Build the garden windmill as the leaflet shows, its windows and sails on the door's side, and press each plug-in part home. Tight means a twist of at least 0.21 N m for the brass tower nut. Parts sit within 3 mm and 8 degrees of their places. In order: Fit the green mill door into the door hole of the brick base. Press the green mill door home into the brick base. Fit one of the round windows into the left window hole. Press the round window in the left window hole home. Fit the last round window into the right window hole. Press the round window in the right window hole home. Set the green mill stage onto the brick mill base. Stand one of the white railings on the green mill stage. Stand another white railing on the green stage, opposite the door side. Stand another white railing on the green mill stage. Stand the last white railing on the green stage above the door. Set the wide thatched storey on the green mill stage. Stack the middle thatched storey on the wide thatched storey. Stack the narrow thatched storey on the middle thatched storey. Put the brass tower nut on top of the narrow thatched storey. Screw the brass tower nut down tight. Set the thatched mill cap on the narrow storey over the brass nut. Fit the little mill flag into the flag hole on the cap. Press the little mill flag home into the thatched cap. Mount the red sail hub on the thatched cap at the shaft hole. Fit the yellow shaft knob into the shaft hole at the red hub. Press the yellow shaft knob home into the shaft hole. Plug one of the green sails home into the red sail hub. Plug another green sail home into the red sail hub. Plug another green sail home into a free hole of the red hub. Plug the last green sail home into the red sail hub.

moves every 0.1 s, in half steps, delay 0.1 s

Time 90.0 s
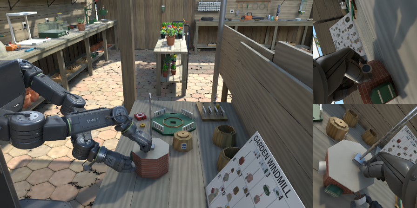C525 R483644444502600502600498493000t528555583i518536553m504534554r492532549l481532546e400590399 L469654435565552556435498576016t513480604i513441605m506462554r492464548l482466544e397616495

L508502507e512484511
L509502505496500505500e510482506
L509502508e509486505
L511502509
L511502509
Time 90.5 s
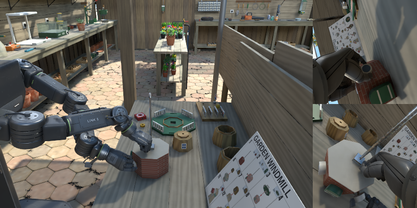C525 R483644444502600502600498493000t529555583i518536553m504534554r492532549l481532546e400590399 L470654436563556554436499576016t513480604i513441605m506462554r492464548l482466544e399613497

hold
hold
Lt501495499m500500501r500501501
L503502503
hold
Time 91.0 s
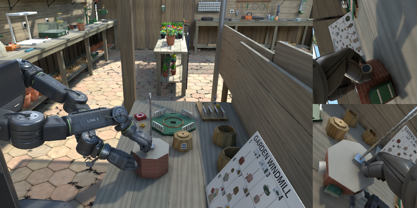C525 R483644444502600502600498493000t529555583i518536553m504534554r492532549l481532546e400590399 L471654437563556554436499576016t513480604i513441605m506462554r492464549l482466544e399613498

hold
L508502507
L512502511
hold
hold
hold
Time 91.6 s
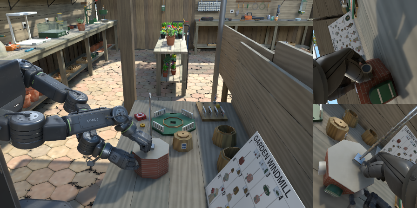C525 R483644444502600502600498493000t529555583i518536553m504534554r492532549l481532546e400590399 L472654438563556554436499577016t514480604i513441605m506462555r492465549l482466544e399613499

hold
hold
hold
L505504504
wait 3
L503502503t500497500i500503500
Lt500501500i500501500
Li500499500
Lt500502500i500499500
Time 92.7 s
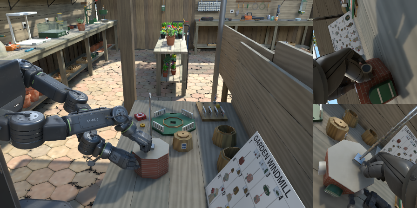C525 R483644444502600502600498493000t529555583i518536553m504534554r492532549l481532546e400590399 L472654438563556554436499576017t514481604i513440606m506462555r492465549l482466544e399613499

Lt500502500i500498500
Lt500503500i500497500
Lt499505500i500496500
Li500496500
Lt499504500i500498500
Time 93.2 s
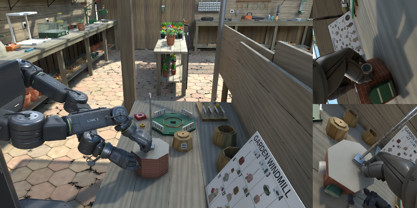C525 R483644444502600502600498493000t529555583i518536553m504534554r492532549l481532546e400590399 L472654438563556554436499576021t514483604i513437606m506462555r492465549l482466544e399613499

hold
L498502499t499503500i500501500
L491498489
L486498485t500501500m500500501r500500501l500500501
Lt500499500m500501504r500500502l500501503
Lm500500505
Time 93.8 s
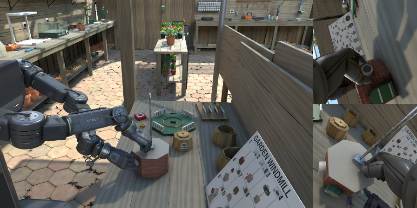C525 R483644444502600502600498493000t529555583i518536553m504534554r492532549l481532546e400590399 L471653437563556554435499576026t513488604i513435606m506462555r492465549l482466544e399613498

L501502498m500500505l500500503
Lm500500504r500500502l500500502
hold
Ll500500501
Lr500500502l500500501
